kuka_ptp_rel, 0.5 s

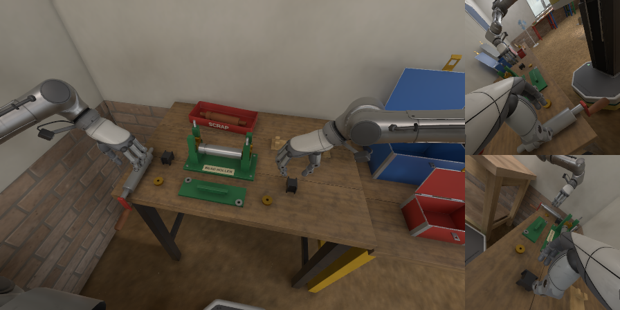R joints 82 63 -91 122 102 -35 -24, 534 -108 87, -1 0 -100, 1 100 0, 42, tips 14 21 134, 25 79 135, 6 80 136, -11 81 131. L joints 18 76 -14 112 113 -81 -63, 481 399 87, 0 -1 -100, 6 100 -1, 47, tips 13 -19 134, 25 -83 136, 7 -83 136, -12 -83 131. Torso joints 675. Base. Head 9 47. Camera 133 14 573, 66 11 -74, 16 -99 0

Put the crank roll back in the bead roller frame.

R: PTP_REL {A1 -0.90, A2 -0.44, A3 -0.40, A4 -0.36, A5 -1.09, A6 0.58, A7 -0.01}
R: GRIP(42.0)
L: PTP_REL {A1 -0.59, A2 -0.54, A3 -0.52, A4 -0.13, A5 -1.03, A6 0.54, A7 -0.45}
L: GRIP(47.3)
